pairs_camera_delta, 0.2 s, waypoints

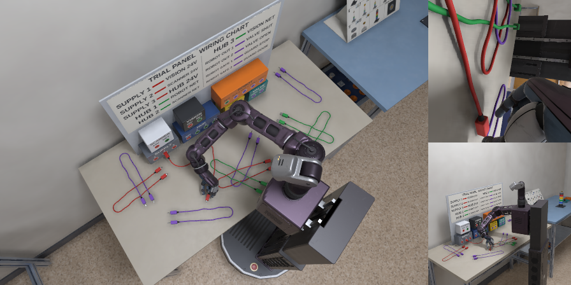R -26 227 1308, -21 91 35, 95 27 -13, 17, tips 12 19 104, 13 60 105, 6 37 62, -8 33 56, -18 33 50. Base. Camera 1322, -1 -38 -92

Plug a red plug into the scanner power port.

position x=-1 y=+9 z=+11 rotation rx=+0.1 ry=+0.1 rz=+0.2 thumb thumb_x=+0 thumb_y=+0 thumb_z=+0 index index_x=+0 index_y=+0 index_z=+0 middle middle_x=+0 middle_y=+0 middle_z=+0 ring ring_x=+0 ring_y=+0 ring_z=+0 little little_x=+0 little_y=+0 little_z=+0 | base forward=+0 left=+0 turn_left=+0.0
